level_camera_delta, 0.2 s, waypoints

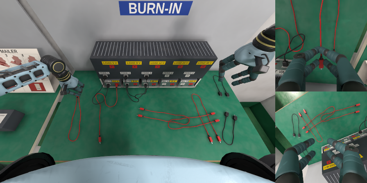R 349 305 266, 0 100 1, -91 0 42, 29, tips 18 -23 131, 19 23 131, -19 23 131, -19 -23 131. L -362 532 345, 0 100 1, -99 0 -11, 0, tips 19 0 129, 19 -7 132, -19 -10 130, -19 11 130. Base. Head 0 57. Camera 651, 0 84 55, 100 0 0

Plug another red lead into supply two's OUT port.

R500500500500500500499t500499500i500501500m500500500r500500500 L537458482499502500500t500463464i500552432m500548442r500450441 B500500500
